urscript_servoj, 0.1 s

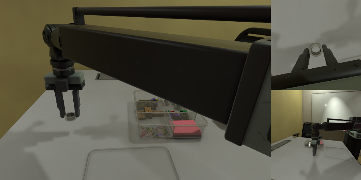R joints 51 368 0 -91 41, 613 -685 83, 0 1 -100, -100 3 0, 39. Torso joints 589. Camera 442 -151 404, -9 -91 -40, -100 9 3
servoj([0.8833, 0.368, 0.0015, -1.5796, 0.7147])
rq_move(166)
set_torso([0.589])

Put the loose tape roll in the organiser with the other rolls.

rq_move(174)
set_torso([0.613])
